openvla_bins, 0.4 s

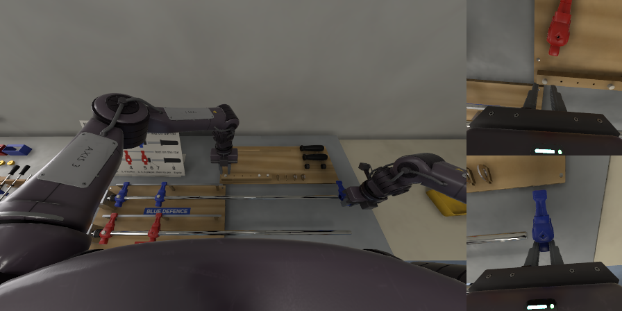R 454 190 634, 0 56 83, 100 0 0, 19. L -37 72 730, 0 74 67, 100 0 0, 24. Base. Head 0 56. Camera 712, 0 -56 -83

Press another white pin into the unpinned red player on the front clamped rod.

128 128 128 128 128 128 25 129 140 144 128 128 128 55 128 128 128 128 128
